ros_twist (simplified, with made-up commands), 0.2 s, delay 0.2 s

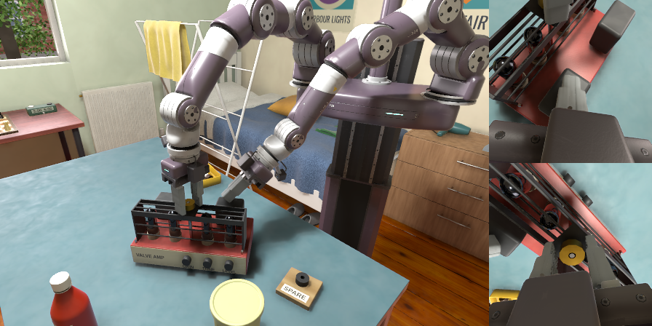R 557 -320 175, 0 0 -100, 96 -26 0, 39. L 452 -274 150, 51 -53 -68, -72 -70 1, 0. Base. Camera 1017 51 573, -80 -39 -45, -45 90 1

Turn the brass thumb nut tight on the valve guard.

right_twist: {linear: {x: 0.002, y: -0.002, z: -0.003}, angular: {x: -0.01, y: -0.01, z: 2.10}}
right_gripper: {position: 0.039}
left_twist: {linear: {x: 0.000, y: 0.000, z: 0.000}, angular: {x: 0.00, y: 0.00, z: 0.00}}
left_gripper: {position: 0.000}
cmd_vel: {linear: {x: 0.000, y: 0.000}, angular: {z: 0.00}}
